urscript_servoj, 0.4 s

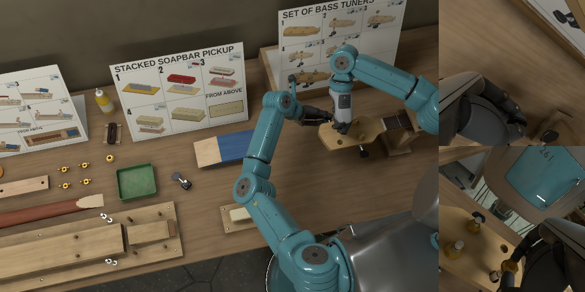R joints 91 -3 -88 44 117 -109 -119, 457 -13 186, 0 0 -100, -99 15 0, 8, tips 17 31 107, 18 62 108, 6 45 63. L joints 55 15 -44 68 85 -84 111, 506 -15 130, -23 -97 -11, 0 -11 99, 0, tips 15 -39 124, 24 -54 125, 7 -54 125. Torso joints 358. Base. Camera 51 449 1273, 35 -8 -93, -22 -98 0
servoj([1.5924, -0.0480, -1.5340, 0.7686, 2.0479, -1.8991, -2.0846]) # right
rq_move(234) # right
set_thumb([0.017, 0.031, 0.107]) # right
set_index([0.018, 0.062, 0.108]) # right
set_middle([0.006, 0.045, 0.063]) # right
servoj([0.9565, 0.2587, -0.7730, 1.1865, 1.4905, -1.4626, 1.9419]) # left
rq_move(255) # left
set_thumb([0.015, -0.039, 0.124]) # left
set_index([0.024, -0.054, 0.125]) # left
set_middle([0.007, -0.054, 0.125]) # left
set_torso([0.358])
set_base([0.000, 0.000, 0.0000])

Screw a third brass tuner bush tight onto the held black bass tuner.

rq_move(255) # right
set_thumb([0.017, 0.037, 0.103]) # right
set_index([0.019, 0.054, 0.104]) # right
servoj([0.9590, 0.2596, -0.7718, 1.1905, 1.4921, -1.4663, 1.9478]) # left
set_thumb([0.017, -0.054, 0.119]) # left
set_index([0.022, -0.047, 0.122]) # left
set_middle([0.006, -0.045, 0.121]) # left
set_base([0.000, 0.000, -0.0001])
